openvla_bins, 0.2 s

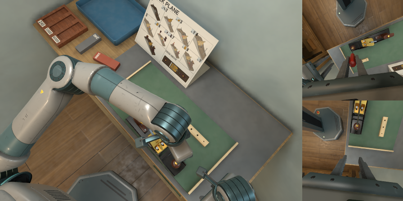R 204 329 750, 0 40 92, 76 -59 25, 48. L 79 165 706, 13 45 88, -44 -77 46, 24. Base. Camera 1012, 0 -40 -92

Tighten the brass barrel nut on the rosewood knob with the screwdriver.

128 128 128 128 128 128 96 127 128 128 120 101 75 0 128 128 128
